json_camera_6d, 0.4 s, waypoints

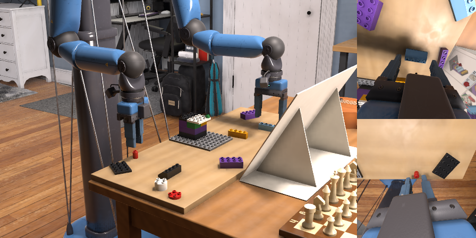R -127 63 1394, 1 95 31, -46 28 -84, 27. L 304 -13 1610, 2 95 30, 81 17 -57, 75. Base. Camera 561, -1 -95 -31
{"right": {"position": [-0.127, 0.063, 1.394], "rotation": [0.887, 0.135, -0.442, -0.462, 0.282, -0.841], "gripper": 0.027}, "left": {"position": [0.304, -0.013, 1.610], "rotation": [0.592, -0.254, 0.765, 0.806, 0.168, -0.567], "gripper": 0.075}, "base": [0.000, 0.000, 0.000]}

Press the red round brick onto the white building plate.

{"right": {"position": [-0.126, 0.079, 1.399], "rotation": [0.934, 0.100, -0.343, -0.357, 0.294, -0.886], "gripper": 0.027}, "left": {"position": [0.304, -0.013, 1.610], "rotation": [0.592, -0.254, 0.765, 0.806, 0.168, -0.568], "gripper": 0.075}, "base": [0.000, 0.000, 0.000]}
